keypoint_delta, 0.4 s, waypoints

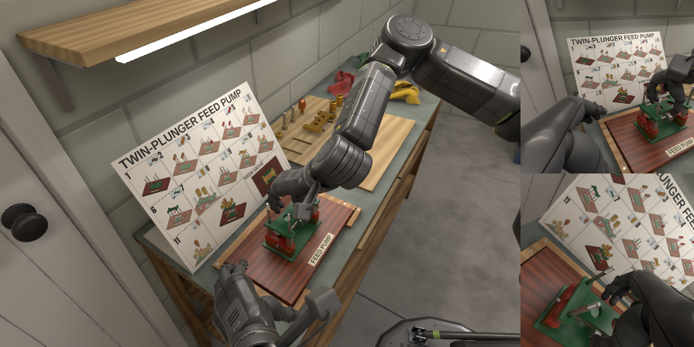R 29 508 447, 8 99 11, -81 0 59, 50, tips 15 14 124, 24 79 126, 6 80 126, -10 41 61, -22 40 55. L -27 458 241, 29 79 54, 73 18 -66, 96, tips 15 12 123, 21 -106 124, 4 -106 125, -13 -107 122, -28 -104 102. Base. Camera 610, -5 65 75, 100 8 0

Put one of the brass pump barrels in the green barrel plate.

R501488502501501494495501500t500499500i500500500m500500500r500500504l500500503 L500500500500500499500500499 B500500500
